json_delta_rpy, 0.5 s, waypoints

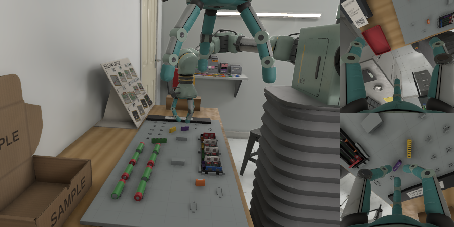R 483 -208 62, -3 4 -100, 48 -87 -5, 29, tips 0 -22 147, 20 11 147, -19 11 147. L 424 424 334, 0 0 -100, 17 -99 0, 142, tips 0 82 147, 71 -41 147, -71 -41 147. Base. Camera 450 828 376, 9 -96 -27, -99 -10 3

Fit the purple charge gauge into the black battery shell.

{"right": {"position": {"x": 0.8, "y": -2.4, "z": -33.2}, "rotation": {"roll": -0.1, "pitch": -0.4, "yaw": -3.9}, "thumb": {"thumb_x": 0.0, "thumb_y": -0.1, "thumb_z": 0.0}, "index": {"index_x": 0.1, "index_y": 0.1, "index_z": 0.0}, "middle": {"middle_x": -0.1, "middle_y": 0.1, "middle_z": 0.0}}, "left": {"position": {"x": -0.4, "y": 0.5, "z": 0.0}}, "base": {"forward": 0.1, "left": -0.1, "turn_left": 0.0}}
